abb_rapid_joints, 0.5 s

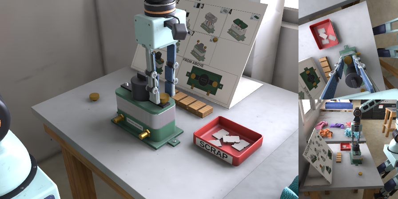R joints 11 7 1 118 0 56 84, 409 -63 138, 0 0 -100, -100 5 0, 35. Torso joints 280. Camera -55 -538 513, 57 64 -51, 73 -68 -5
MoveAbsJ [10.7,6.8,1.2,117.7,-0.1,55.5,83.6], vmax, fine, tool0;
g_MoveTo 35.2;
Set_torso [280.2];

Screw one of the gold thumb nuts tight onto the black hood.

MoveAbsJ [14.6,7.0,5.3,117.6,-0.6,55.7,21.1], vmax, fine, tool0;
